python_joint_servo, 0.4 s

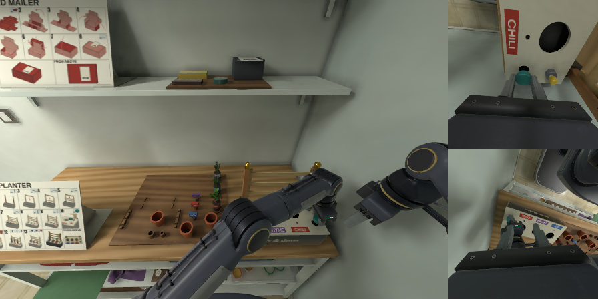R joints 13 -21 -2 105 -14 84 -42, 274 -359 332, 15 7 -99, -43 90 0, 41. L joints -58 82 3 29 -6 73 -29, 382 -385 143, 0 -25 -97, 100 0 0, 32. Torso joints 550. Base. Camera 59 -4 720, 81 -1 -59, -1 -100 0
right.servo_j([0.224, -0.373, -0.042, 1.825, -0.241, 1.466, -0.738])
right.gripper.move(0.041)
left.servo_j([-1.020, 1.438, 0.048, 0.505, -0.097, 1.281, -0.507])
left.gripper.move(0.032)
torso.move(0.550)
base.move(0.000, 0.000, 0.000)

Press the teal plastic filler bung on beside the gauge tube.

left.servo_j([-1.018, 1.429, 0.048, 0.523, -0.097, 1.273, -0.508])
left.gripper.move(0.022)
